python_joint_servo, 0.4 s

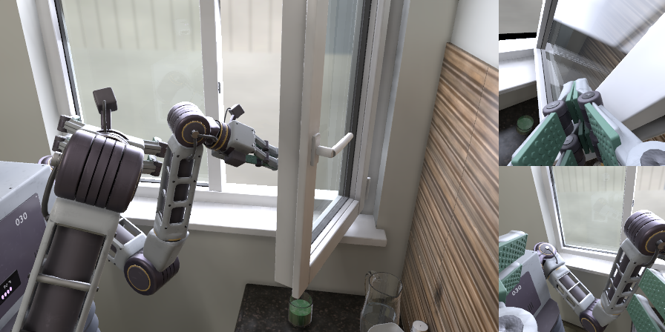R joints 78 29 -24 98 -44 86 -3, 402 -55 833, -40 89 -23, 88 30 -36, 112. L joints 56 -17 -6 110 128 109 53, 622 259 681, 69 52 -50, 71 -36 60, 0. Torso joints 505. Camera 709 -621 1077, -14 89 -43, 99 16 0
right.servo_j([1.367, 0.505, -0.426, 1.713, -0.760, 1.497, -0.049])
right.gripper.move(0.112)
left.servo_j([0.973, -0.300, -0.110, 1.926, 2.239, 1.907, 0.919])
left.gripper.move(0.000)
torso.move(0.505)

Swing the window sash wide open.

right.servo_j([1.367, 0.505, -0.425, 1.716, -0.760, 1.495, -0.048])
left.servo_j([0.997, -0.292, -0.105, 1.795, 2.411, 1.808, 0.975])
